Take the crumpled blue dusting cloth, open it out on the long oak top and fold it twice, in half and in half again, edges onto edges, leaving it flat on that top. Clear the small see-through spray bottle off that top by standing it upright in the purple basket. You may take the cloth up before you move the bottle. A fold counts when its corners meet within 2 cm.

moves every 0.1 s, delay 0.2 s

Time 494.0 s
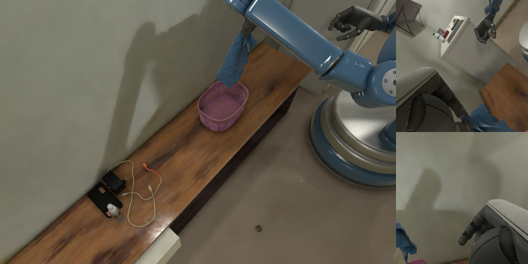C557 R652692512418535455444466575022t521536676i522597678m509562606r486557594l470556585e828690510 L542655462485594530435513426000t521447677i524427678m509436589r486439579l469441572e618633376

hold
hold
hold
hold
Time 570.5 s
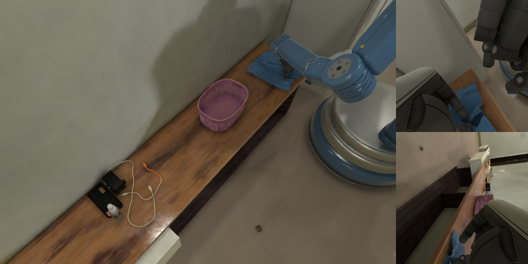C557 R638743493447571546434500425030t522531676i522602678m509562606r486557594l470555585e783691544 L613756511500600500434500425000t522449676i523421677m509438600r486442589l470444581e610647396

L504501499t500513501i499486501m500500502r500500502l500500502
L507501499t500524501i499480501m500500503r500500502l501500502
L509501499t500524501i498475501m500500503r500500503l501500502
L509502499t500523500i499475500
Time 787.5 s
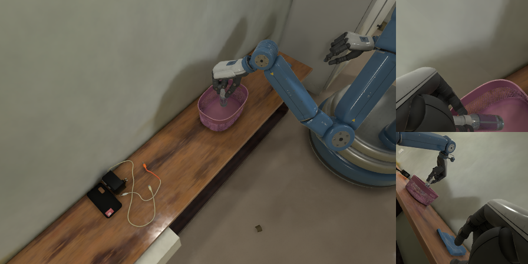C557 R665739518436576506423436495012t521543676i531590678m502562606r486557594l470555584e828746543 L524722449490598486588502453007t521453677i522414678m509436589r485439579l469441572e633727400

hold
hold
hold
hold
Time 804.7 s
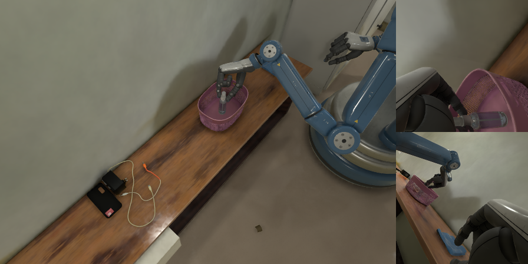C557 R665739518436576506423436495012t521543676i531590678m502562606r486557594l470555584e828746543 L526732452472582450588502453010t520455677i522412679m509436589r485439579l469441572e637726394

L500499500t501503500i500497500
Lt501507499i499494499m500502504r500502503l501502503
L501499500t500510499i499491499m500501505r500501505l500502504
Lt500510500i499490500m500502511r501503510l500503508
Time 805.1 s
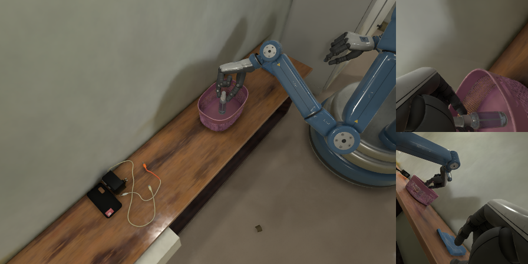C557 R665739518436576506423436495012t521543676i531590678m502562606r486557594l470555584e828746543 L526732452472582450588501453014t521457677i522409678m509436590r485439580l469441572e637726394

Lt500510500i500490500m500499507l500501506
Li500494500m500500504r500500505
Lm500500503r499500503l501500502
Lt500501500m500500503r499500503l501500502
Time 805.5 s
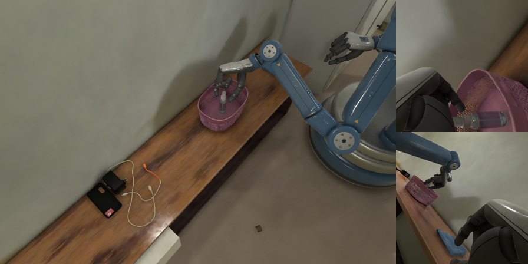C557 R665739518436576506423436495012t521543676i531590678m502562606r486557594l470555584e828746543 L526732452472582450588501453032t521470676i522397678m509437599r486442590l469444580e637726394

Lm500500503l501500502
Lm500500503r500501502l501500502
Lm500500503r500501502l500500502
hold
Lm500500502l500501502
hold
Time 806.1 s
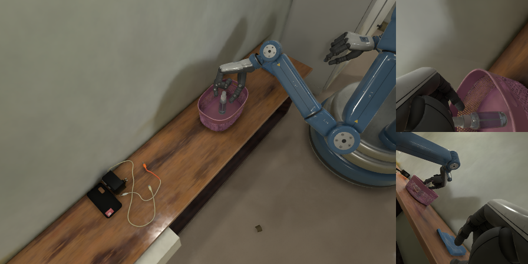C557 R665739518436576506423436495012t521543676i531590678m502562606r486557594l470555584e828746543 L526732452472582450588501453032t521470677i522396678m509438605r486443594l470445585e637726394

hold
Ll501500500
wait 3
L500496500
L501493500
L501488501
L502483501
L502476502
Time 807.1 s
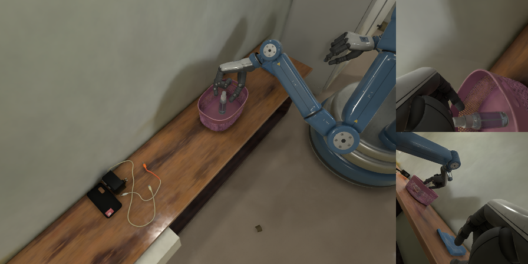C557 R665739518436576506423436495012t521543676i531590678m502562606r486557594l470555584e828746543 L526729452472582450588502453032t521470677i522396678m509438605r486443594l470445585e636725394

L502472502
L502469499
L503468494
L505468486
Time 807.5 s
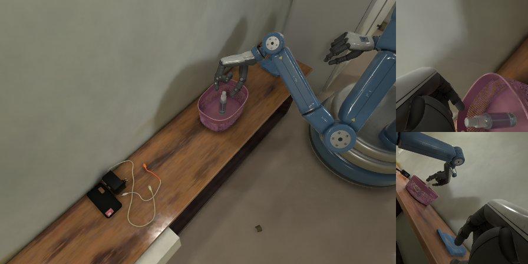C557 R665739518436576506423436495012t521543676i531590678m502562606r486557594l470555584e828746543 L526720452471582450588502452032t521470677i522396678m509438605r486443594l470445585e631723395

L506468478
L509472467
L512475460e514496484
L515481453e524499482
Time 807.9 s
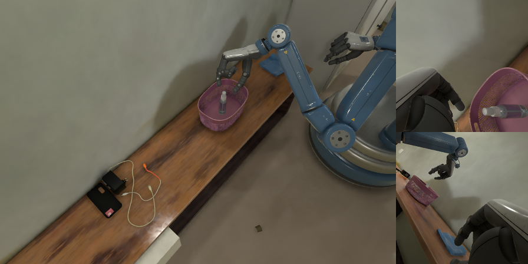C557 R665739518436576506423436495012t521543676i531590678m502562606r486557594l470555584e828746543 L529708444471582451588502452032t521470677i522396678m509438605r486443594l470445585e630721392

L517485450e529501482
L517490452e530503484
L515492458
L511494469499499500500
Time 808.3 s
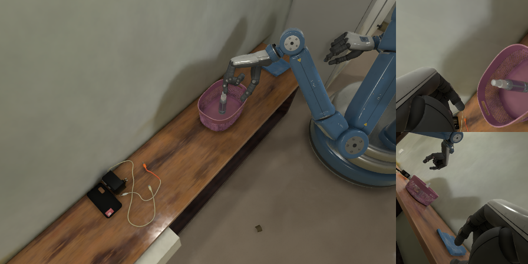C557 R665739518436576506423436495012t521543676i531590678m502562606r486557594l470555584e828746543 L535702425471582451588502452032t521470677i522396678m509438605r486443594l470445585e641721386

L508496480
L504497490
hold
hold
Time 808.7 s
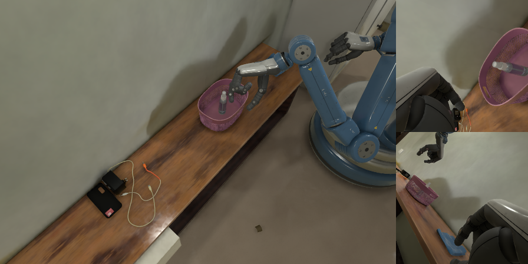C557 R665739518436576506423436495012t521543676i531590678m502562606r486557594l470555584e828746543 L538700416471582451588502452032t521470677i522396678m509438605r486443594l470445585e647722383

hold
hold
L501499500
hold
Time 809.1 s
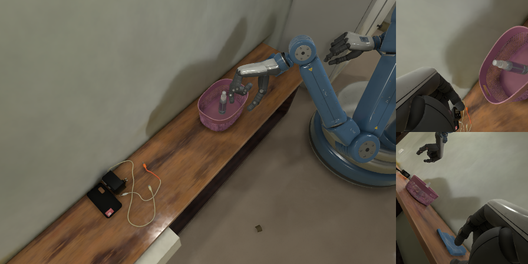C557 R665739518436576506423436495012t521543676i531590678m502562606r486557594l470555584e828746543 L538700416472582450588502453032t521470677i522396678m509438605r486443594l470445585e647721383

hold
hold
hold
hold
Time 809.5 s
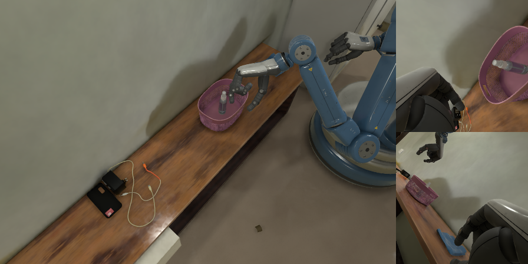C557 R665739518436576506423436495012t521543676i531590678m502562606r486557594l470555584e828746543 L538700416472582450588502453032t521470677i522396678m509438605r486443594l470445585e647721383

hold
hold
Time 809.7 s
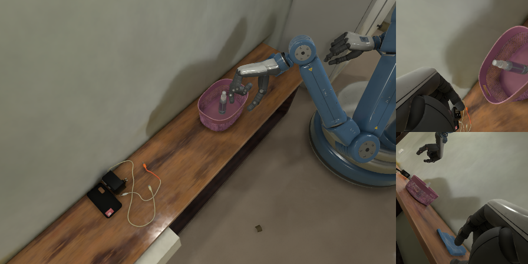C557 R665739518436576506423436495012t521543676i531590678m502562606r486557594l470555584e828746543 L538700416472582450588502453032t521470677i522396678m509438605r486443594l470445585e647721383

hold
hold
hold
hold
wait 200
done
